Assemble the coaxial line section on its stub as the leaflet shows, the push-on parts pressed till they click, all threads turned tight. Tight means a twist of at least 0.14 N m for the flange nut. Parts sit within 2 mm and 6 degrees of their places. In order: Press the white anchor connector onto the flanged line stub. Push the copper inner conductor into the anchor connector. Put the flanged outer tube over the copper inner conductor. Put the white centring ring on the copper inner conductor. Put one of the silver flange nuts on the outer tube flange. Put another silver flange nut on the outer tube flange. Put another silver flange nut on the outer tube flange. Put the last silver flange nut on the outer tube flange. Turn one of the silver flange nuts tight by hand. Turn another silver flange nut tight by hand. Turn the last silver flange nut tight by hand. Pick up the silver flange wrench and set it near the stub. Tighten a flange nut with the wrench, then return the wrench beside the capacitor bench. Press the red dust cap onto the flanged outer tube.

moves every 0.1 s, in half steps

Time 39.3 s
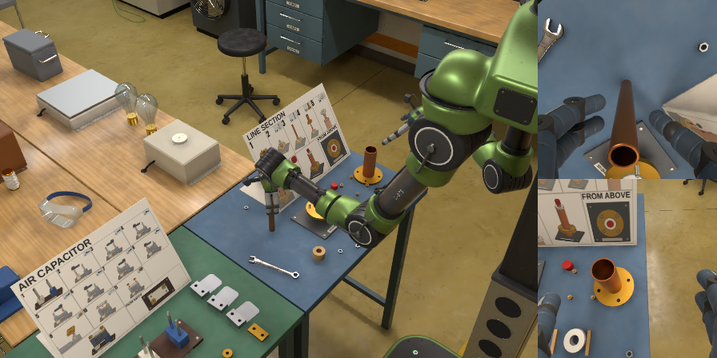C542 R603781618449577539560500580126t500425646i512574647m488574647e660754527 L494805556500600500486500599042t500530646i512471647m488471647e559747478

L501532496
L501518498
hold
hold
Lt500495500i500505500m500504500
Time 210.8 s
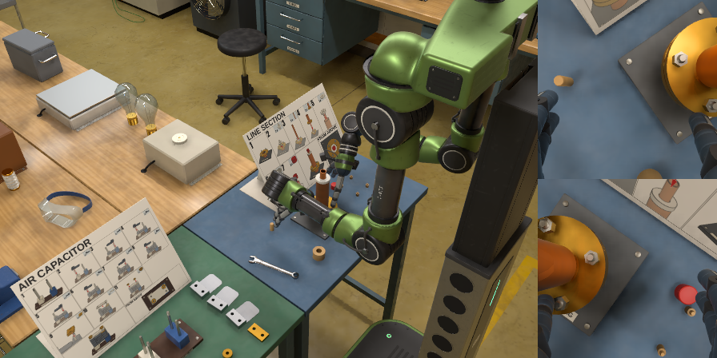C542 R546815585470595500503501600126t500420644i512574646m488574647e635755554 L517816550497595531599499513126t500570648i512426647m488426646e563755470

R510496474t500506502 L545498510t500505498
R531496480t500503501 L542498525
R541498502t500501500 L524498537t500504499
R539500524t500499500 L503498539
R521500540 L482500524
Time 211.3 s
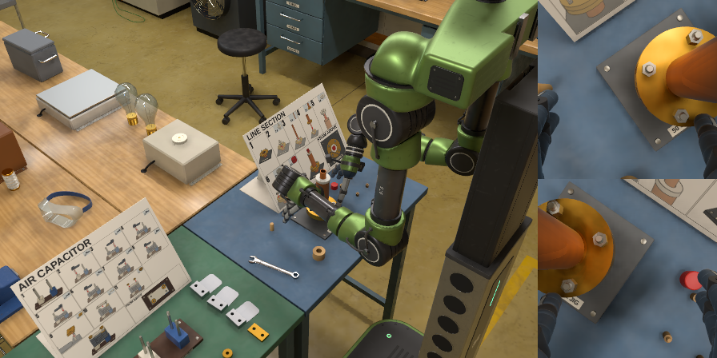C542 R551815583469595501504500600126t500426646i512574646m488574647e639755551 L523815555496595530599500513126t500575646i512426647m488426646e563755470

R506500544 L472504504
R489500528 L478502489
R483502509 L493500483
R488502492 L499500481t500495502
R493498488 L500500479t500494503
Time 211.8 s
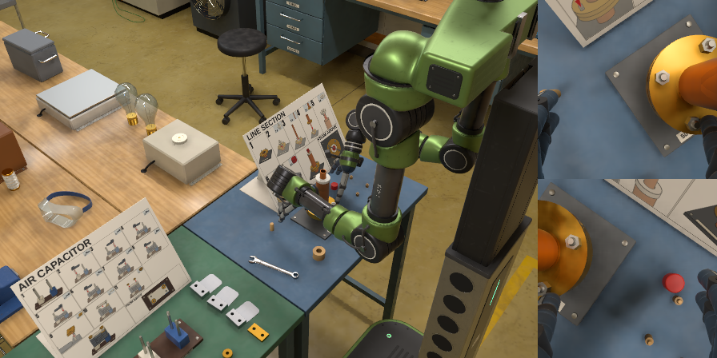C542 R550815589470595500503501600126t500425646i512574646m488574647e636755554 L520815555497595531599499514126t500580644i512426647m488426646e562755471

R493498483 L495502482t500493503
R493500483t500499499 L490502486t500493503
R490500486 L488502490t500492503
R487500488t500497498 L486500490
R484500491 L493500483t500491503
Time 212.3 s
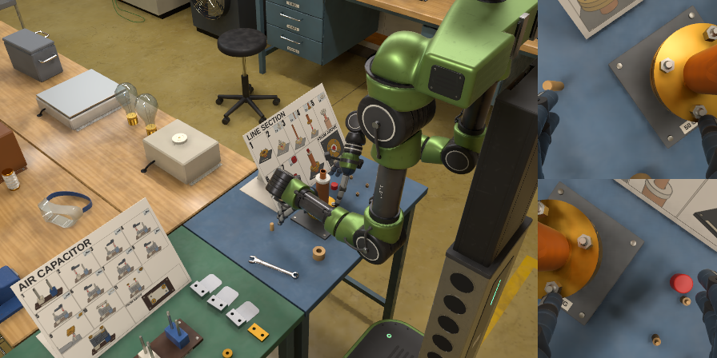C542 R550815586470595500502501600126t500426646i512574646m488574647e636755553 L519815552497595531599499513126t500578644i512426647m488426646e563755471

R480500490t500497499 L502498480t500491503
R482498482 L515500486t500494502
R492498472 L526500497t500501500
R506498473t500504502 L529498513t500505499
R515498484 L529496521
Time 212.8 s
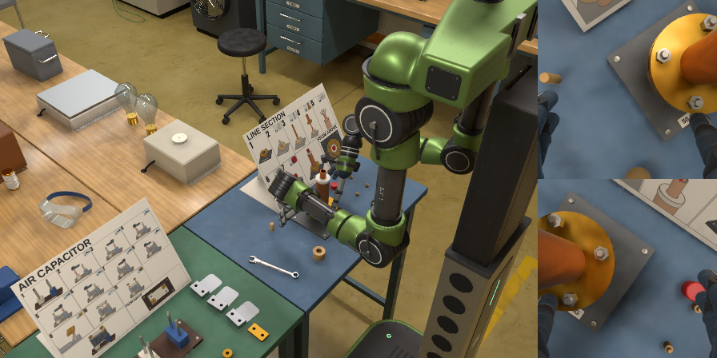C542 R547815582470595501504500600126t500423645i512574646m488574647e637755553 L521816551496595530599500513126t500572647i512426647m488426646e565755468

R517498493 L519498518t500503499
hold
hold
hold
hold
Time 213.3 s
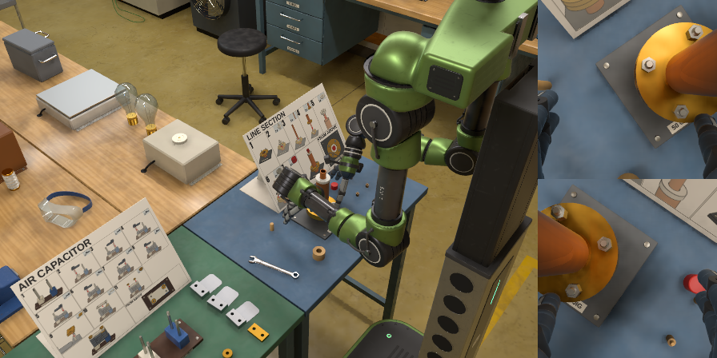C542 R549815582470595501504500600126t500425645i512574646m488574647e639755552 L524815553496595530599500513126t500575646i512426647m488426646e564755469

hold
hold
R515498513 L498498514
R525498528 L492498527
R521500542 L479500521
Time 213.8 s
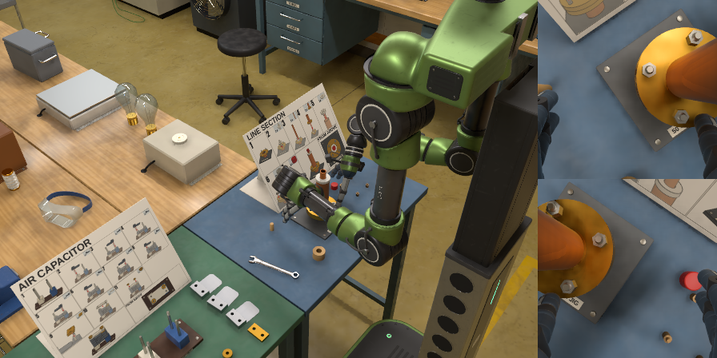C542 R551815584469595501504500600126t500425645i512574646m488574647e639755551 L523815555496595531599500513126t500575646i512426647m488426646e563755470

R508500544 L472502502
R491502529 L479502487
R483502507 L493500483
R486502490 L498500479t500495502
R493498483 L496502478t500494503
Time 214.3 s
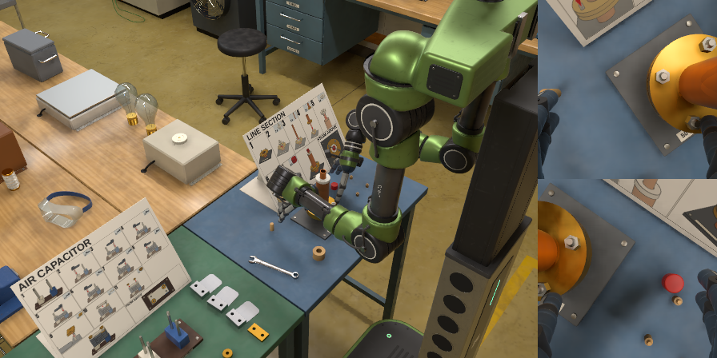C542 R550815589470595501504500600126t500427646i512574646m488574647e636755554 L520815555497595531599499514126t500580643i512426647m488426646e562755471

R491498481 L491502481t500493503
R489500480t500495498 L488502486t500493503
R485502481t500492497 L482502490t500492503
R480502483t500489495 L479502494t500491503
R475504486t500486494 L481500488t500491504
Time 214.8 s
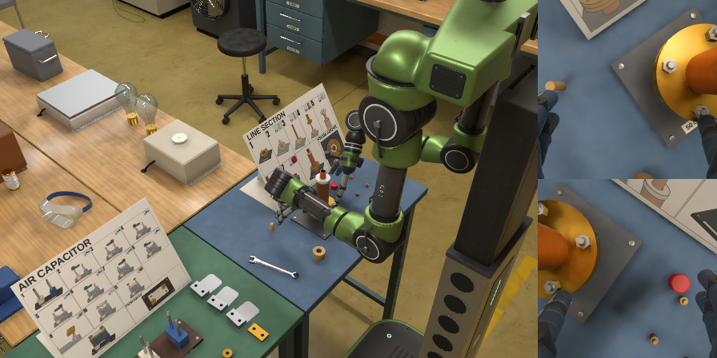C542 R550815587470595500502501600122t500436649i512574646m488574647e636755554 L518815552497595531599499513126t500577644i512426647m488426646e562755472

R470504489t500482493 L489500482
R467502477t500479492 L508502481t500493503
R467500465t500477491 L527502487t500497501
R481500461t500474489 L536500505t500503499
R496502465t500469487 L532500520t500506498
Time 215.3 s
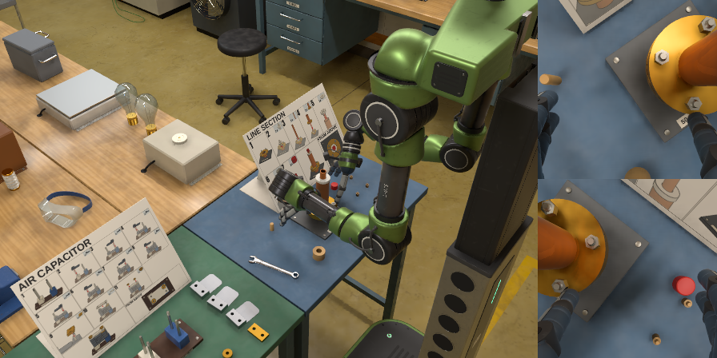C542 R550814585471596499498501600114t500443651i512574646m488574647e635755554 L522815551496595530599500513126t500570648i512426647m488426646e565754469

R499504470t500463484 L513500531
R495506474t500459481 L496502534
Rt500454477 L480502519
Rt500451474 L473502498t500501499
Rt500451474 L478500483
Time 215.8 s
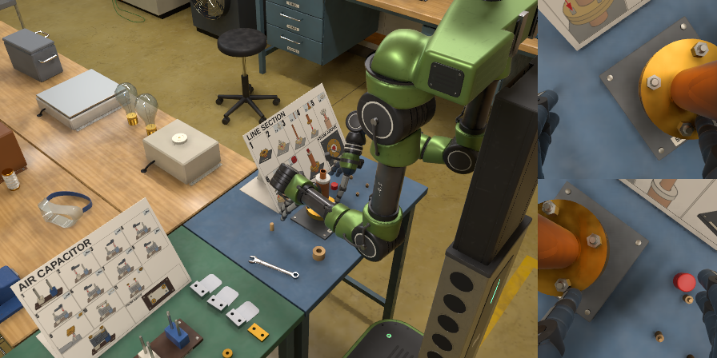C542 R550814585470596501502500600114t500444652i512574646m488574647e638755552 L521816557496595530599500513126t500576645i512426647m488426646e562755472

L489500476
L493500475t500498501
L494500473
L488500478t500494502
L484500483t500493503
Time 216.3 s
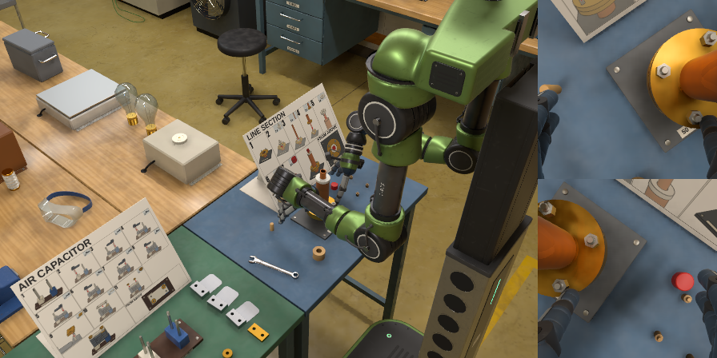C542 R550814585470595502503499600115t500442651i512574646m488574647e638755552 L520816553497595531599499513126t500580643i512426647m488426646e563755471

L481500488t500492503
L480502490t500491504
L482500484
L488500478t500490504
L506500479t500491504
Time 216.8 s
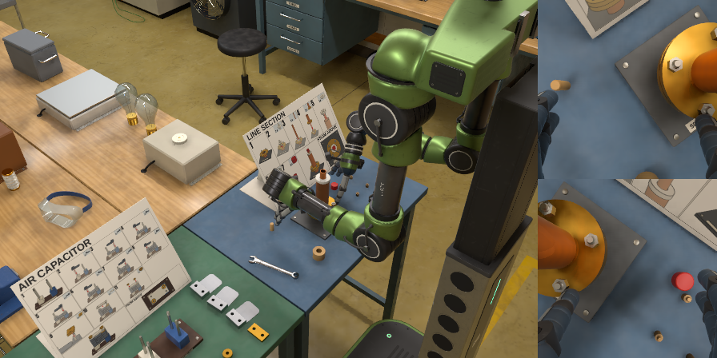C542 R550814585470595502503499600115t500442651i512574646m488574647e638755552 L517815551497595531599499513126t500574646i512426647m488426646e562755471

L529500486
L541498504t500503499
L537498517t500505498
L523500515t500506498
L509500505
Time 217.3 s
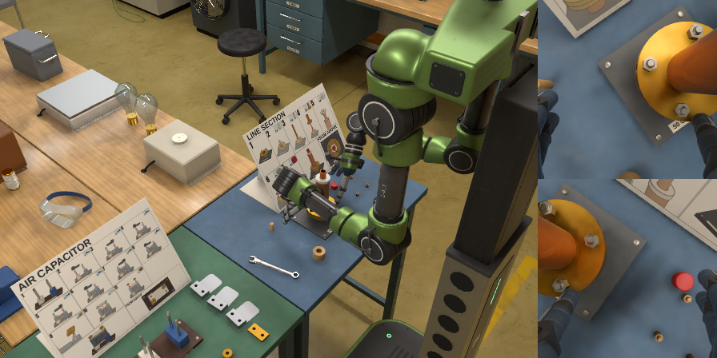C542 R550814585470595502503499600115t500442651i512574646m488574647e638755552 L524815553496595530599500513126t500574646i512426647m488426646e565754468

hold
hold
L498500493
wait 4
L495500490t500499500
L493500489
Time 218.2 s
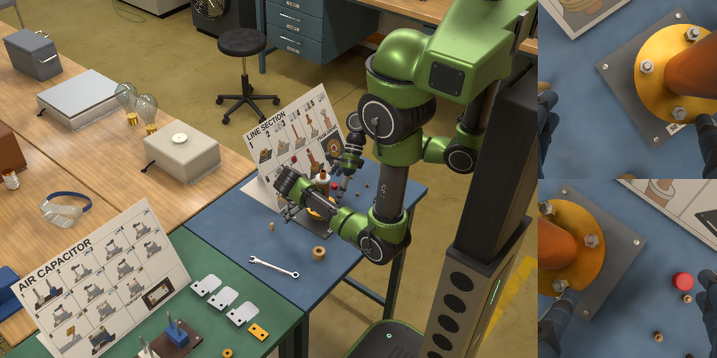C542 R550814585470595502502499600115t500442651i512574646m488574647e638755552 L524815554496595530599500513126t500575646i512426647m488426646e565754468

hold
hold
hold
R493506481
R498504493
R501504502
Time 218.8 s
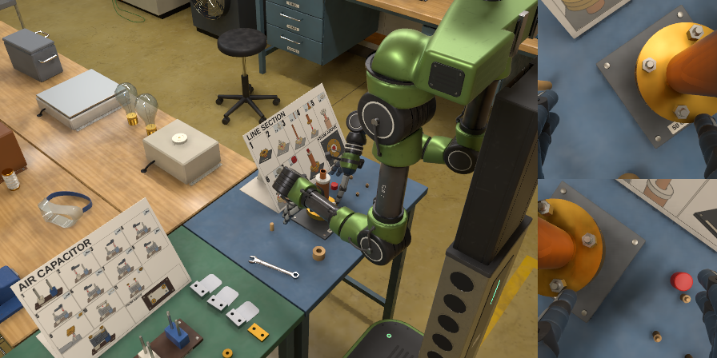C542 R551815586470595502502499600120t500437650i512574646m488574647e638755552 L524815553496595530599500513126t500575645i512426647m488426646e565755468

R503498509 L498498493
R513492521t500508505
R520488523t500523515
R523482515t500524515
R521478506
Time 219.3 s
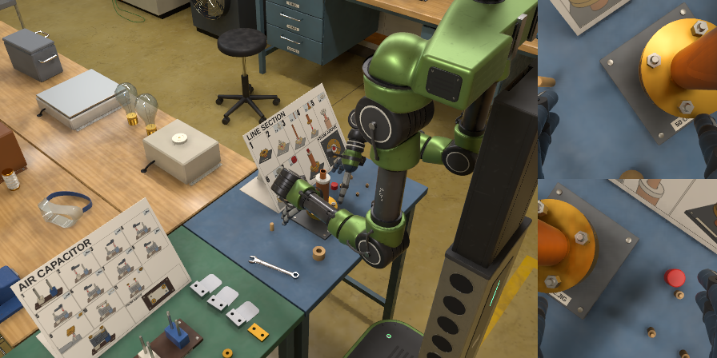C542 R552813588469595501504500600126t500418642i512574646m488574647e638755552 L523815552496595531599500513126t500575645i512426647m488426646e565755468

R515482498
Rt500503501
hold
hold
hold
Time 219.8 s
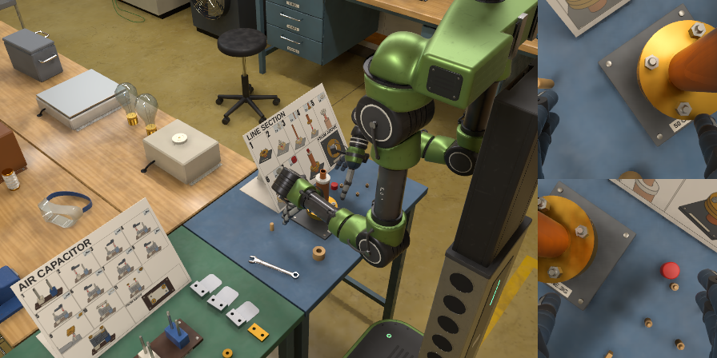C542 R554811588470595501504500600126t500425645i512574646m488574647e639755551 L523815552496595531599500513126t500575645i512426647m488426646e565754468

hold
hold
R502500501
hold
hold
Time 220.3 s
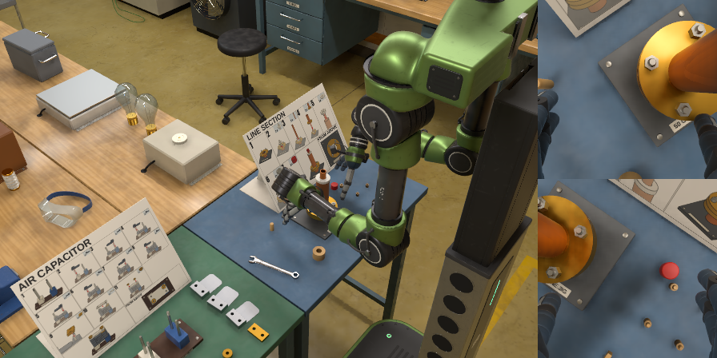C542 R554811589469595501504500600126t500425645i512574646m488574647e639755551 L523815552496595531599500513126t500575645i512426647m488426646e565754468

hold
R509492513501504502500 L503486484t500492500i500508500m500509500
R516482530502510507500 L500472471501502504500t500488500i500512500m500513500
R530470553503520511500 L489470461503518518500t500489500i500511500m500512500
R540460569504526514500 L474478461505538533500t500489500i500511500m500511500
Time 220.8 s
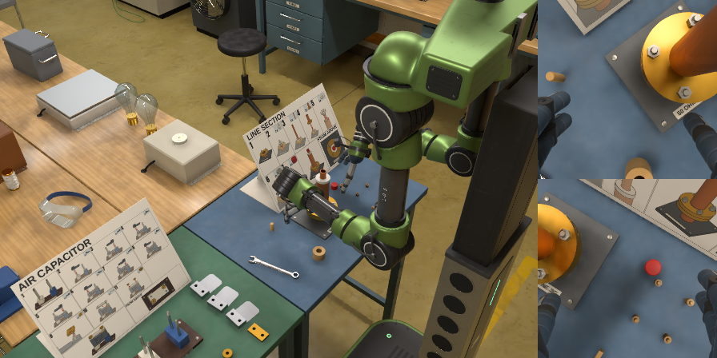C542 R557807595465594505512500599126t500425645i512574646m488574647e640754550 L522811548492594532600506507107t500563646i512439647m488439647e567754466

R546452581507530517500 L464494468506558544500t500489500i500511500m500512500
R548448590509532519500 L457506476502568549500t500489500i500511500m500512500
R551446593509534519500 L456512478498574549500t500489500i500511500m500512500
R553446595509536519500 L459514475494578548500t500489497i500511496m500512494
R553446593509536519500 L463514464489582543500t500489493i500511492m500512490
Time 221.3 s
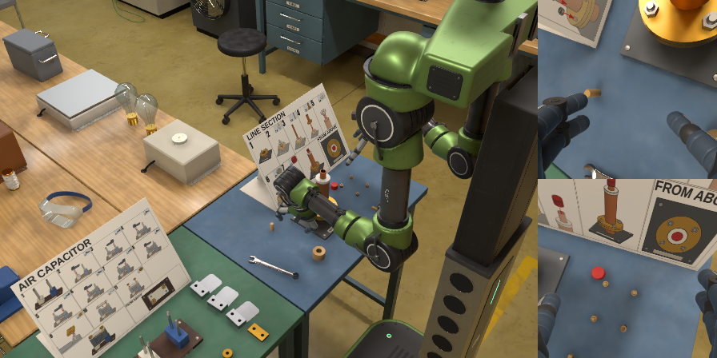C542 R568795617455587520537498593126t500425645i512574646m488574647e640754546 L512813542479589541580540455070t500545644i512457645m488459644e569754464

R552446591509534519500 L469516451482584538500t500488487i500513486m500513485
R551448587511532520500 L475516436476584532500t500488486i500512487m500511489
R546450581509530519500 L485516426469582526500t500489491i500511492m500510494
R538460566508526515500 L492514422465582519500t500489496i500510497m500509498
R529470549507518511500 L499512422460582513500t500490498i500506499m500506499
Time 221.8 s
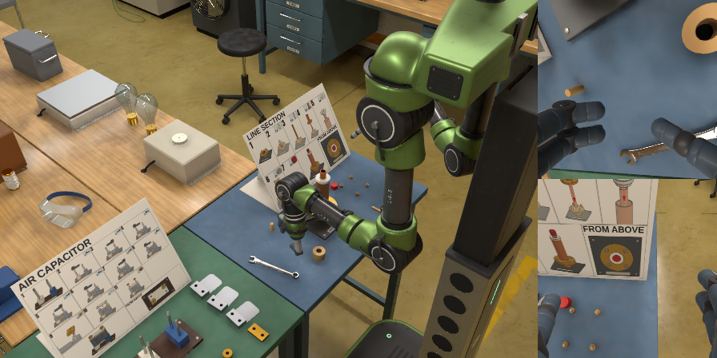C542 R578785635449578536557500582126t500425645i512574646m488574647e638754547 L507817527486593535526537411035t500527630i512474631m488475631e571754462

R517482526505510506500 L500508425460584509500t500494499i500506499m500505499
R509492511 L501504429459582504500t500498499i500502499m500502499
L496502436458578502500t500495498i500505499m500504499
L492504443458572500500t500498500i500501500m500501500
L484512457465558498500t500496498i500503499m500503499
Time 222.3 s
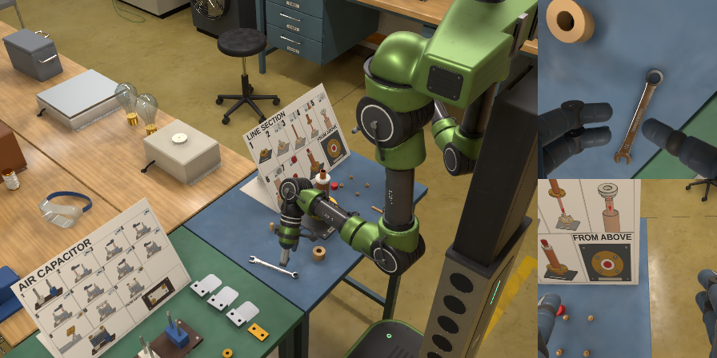C542 R580783638449577538560500580126t500425645i512574646m488574647e637754548 L507818512498600509467508406024t500521629i512479630m488480630e572753461

L480516475474540496500t500501501i500500501m500499501
L485514489486522498500
Lm500499501
hold
hold
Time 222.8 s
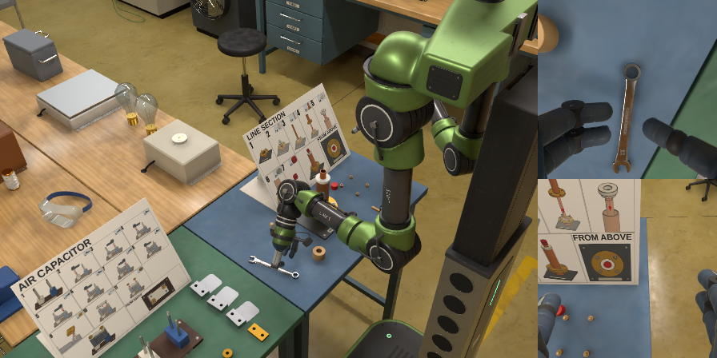C542 R580783638449577538560500580126t500425645i512574646m488574647e637754548 L504820510500600500454500411025t500522629i512479631m488479631e570754463

hold
hold
R501498498
L504500501
L505500504
R501498496
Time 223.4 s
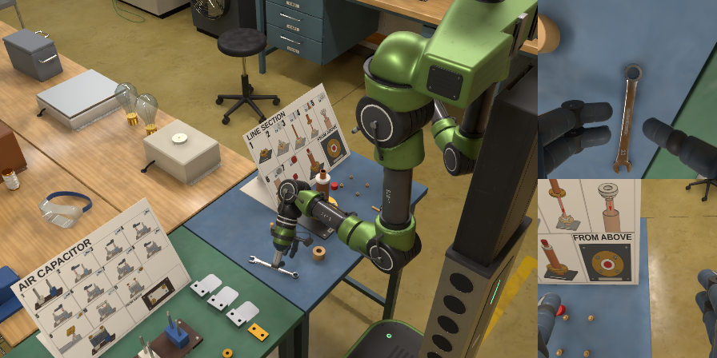C542 R580783638449577538560500580126t500425645i512574646m488574647e637754547 L505820510500600500454500411025t500522629i512479631m488479631e570754462

hold
hold
hold
L489508503
L474518509
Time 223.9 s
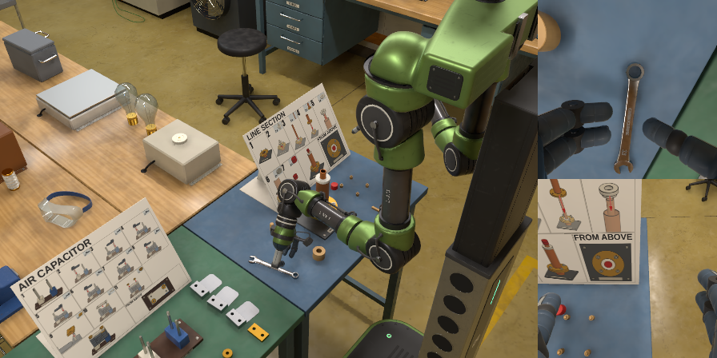C542 R580783638449577538560500580126t500425645i512574646m488574647e637754547 L504821511500600500454500411025t500522629i512479631m488479631e570754463

L460528515
L455534518
L459534517499500502500
L469532512
L484528504
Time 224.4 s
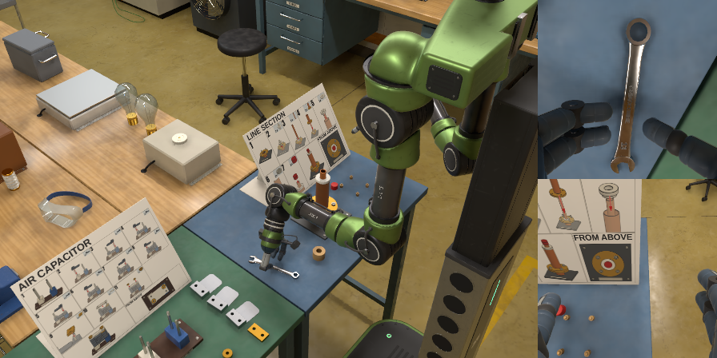C542 R579783638449577538560500580126t500425645i512574646m488574647e637754547 L495829515500600500454500411025t500522629i512479631m488479631e563755470

L496524501
L501522498
L501520498
hold
hold
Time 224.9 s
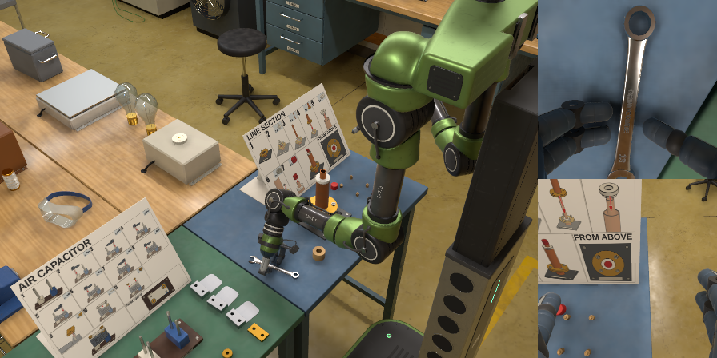C542 R580783638449577538560500580126t500425645i512574646m488574647e637754547 L494833514500600500454500411025t500522629i512479631m488479631e562755472

hold
Lt500496500i500505500m500504500
L502500499t500495500m500505500
Lt500495500i500506500m500505500
Lt500495500i500506500m500505500
Lt500495500i500506500m500505500
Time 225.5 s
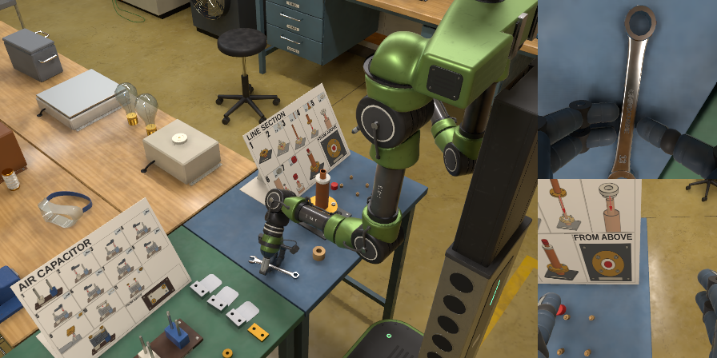C542 R580783638449577538560500580126t500425645i512574646m488574647e637754547 L495833514500600500454500411014t500516629i512485631m488484631e562755472

Lt500495500i500506500m500505500
Lt500495500i500506499m500505500
Lt500501500i500500499m500505500
Lt500497498i500503498m500502499
Lm500502498
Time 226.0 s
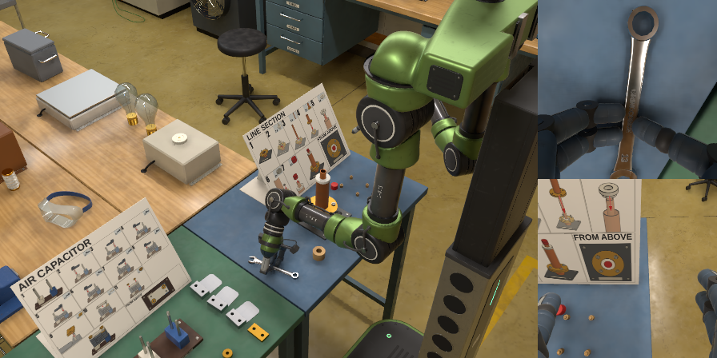C542 R580783638449577538560500580126t500425645i512574646m488574647e637754547 L495833515500600500454500411005t500512629i512490630m488489631e562755472

Lt500496498i500503499
hold
Lt500496498i500504498m500503498
hold
Li500505498m500504498
hold
L501500498t500495497i500506497
L501496498
L501490498t500493497m500505498
L501480498
L501470498t500492496i500507497m500506497
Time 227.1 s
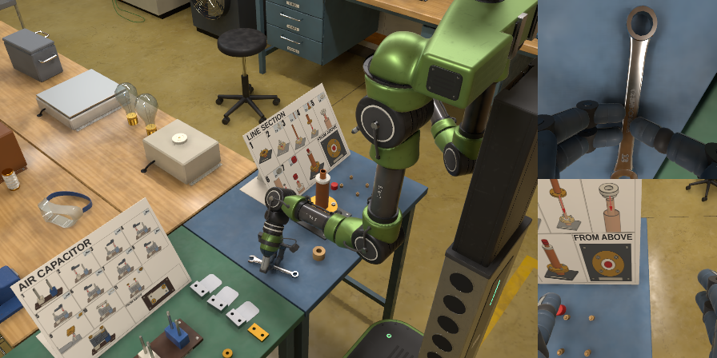C542 R580783638449577538560500580126t500425645i512574646m488574647e637754547 L494831514500600500454500411004t500511629i512490631m488489631e562755471

L502462499t500492495i500508496m500507496
L502462499t500491494i500509495
L502472499
hold
L501496498t500489493i500510494m500508495
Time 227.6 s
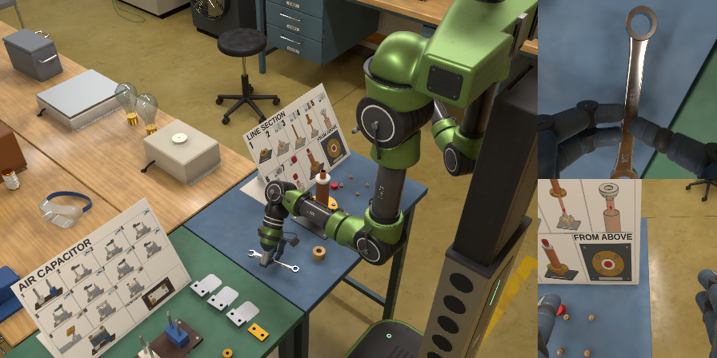C542 R580783638449577538560500580126t500425645i512574646m488574647e637754547 L495825514500600500454500411004t500511629i512490631m488489631e563755470

hold
hold
L501486498t500488492i500511494m500510495
L501472498
L501454498t500487491i500512493m500510494
L502446499
